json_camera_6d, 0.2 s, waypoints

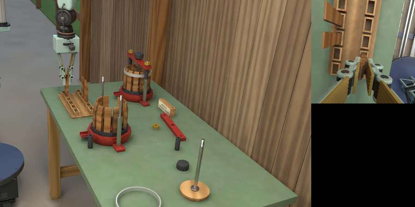R -475 -123 1932, -9 91 40, -89 11 -45, 13. Base. Camera 832, 9 -91 -40
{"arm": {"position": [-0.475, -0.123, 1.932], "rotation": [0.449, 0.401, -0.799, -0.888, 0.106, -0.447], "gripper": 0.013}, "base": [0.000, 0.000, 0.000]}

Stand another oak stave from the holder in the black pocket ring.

{"arm": {"position": [-0.474, -0.142, 1.924], "rotation": [0.449, 0.401, -0.799, -0.889, 0.106, -0.446], "gripper": 0.000}, "base": [0.000, 0.000, 0.000]}
